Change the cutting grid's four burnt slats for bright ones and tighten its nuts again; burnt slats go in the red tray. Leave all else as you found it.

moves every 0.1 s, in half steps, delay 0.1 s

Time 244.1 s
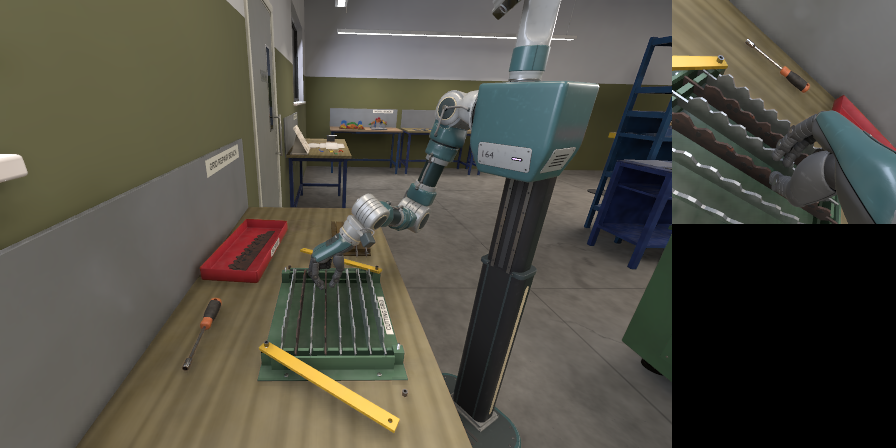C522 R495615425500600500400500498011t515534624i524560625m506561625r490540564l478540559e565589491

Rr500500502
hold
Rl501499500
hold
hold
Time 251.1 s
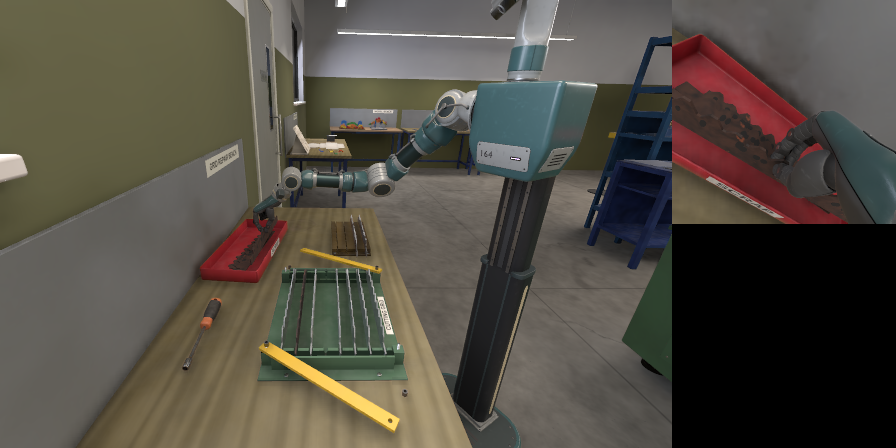C522 R436621518501600500400501508000t516544623i524555625m506555624r490543556l478541551e543569523

R503542497
R497524497t507542470
R491512498
R487506500
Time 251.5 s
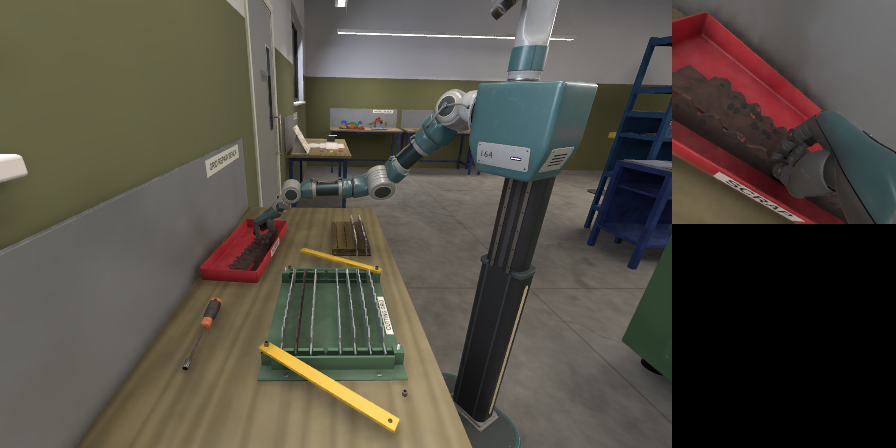C522 R435629517500600500400500508000t516544623i524555625m506555624r490543556l478541551e541569520

R487504500
R487506500
R487508500
hold
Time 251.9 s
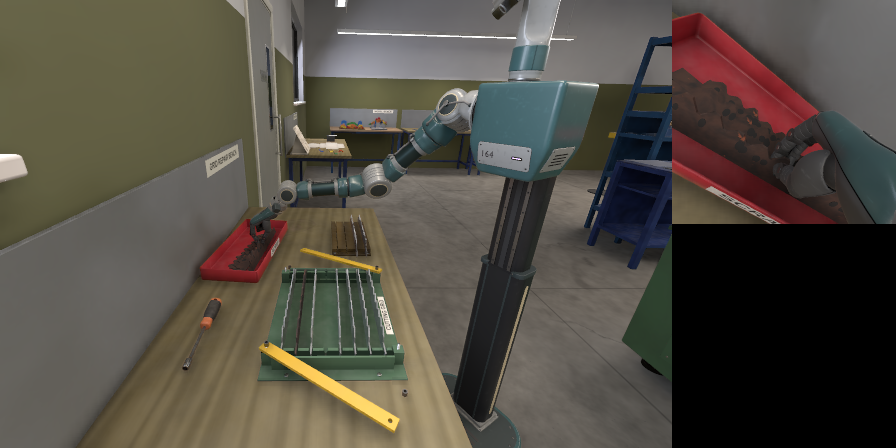C522 R431629517500600500400500508000t516545622i524555625m506556625r490543556l478541551e537567517

R502504499t506540472i493474485m498475483
hold
hold
R504496499
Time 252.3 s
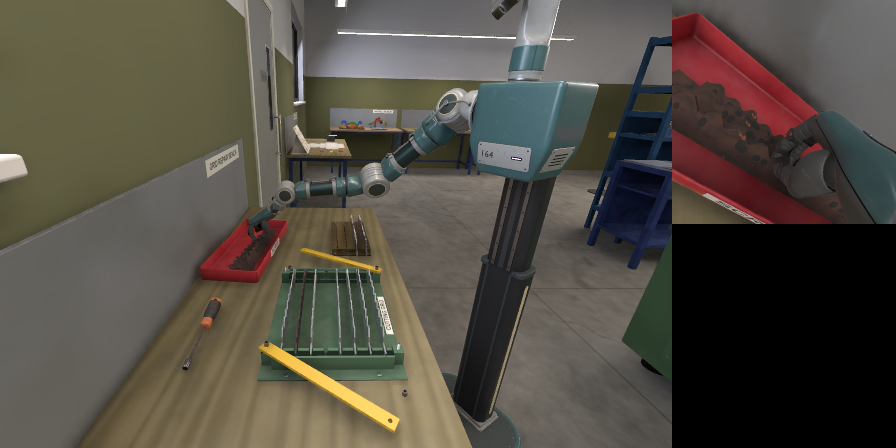C522 R431629517500600500400500508000t515545622i524556625m506556625r490543556l478541551e536567517

R504496499
hold
Rt506540473i493473484m498475482
hold
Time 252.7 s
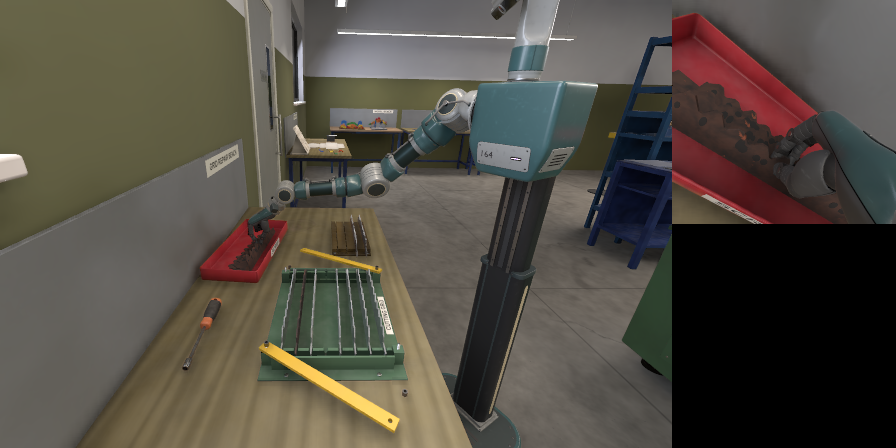C522 R431629517500600500400500508000t515545622i524556625m506556625r490543556l478541551e536567517

R504494499
hold
hold
hold
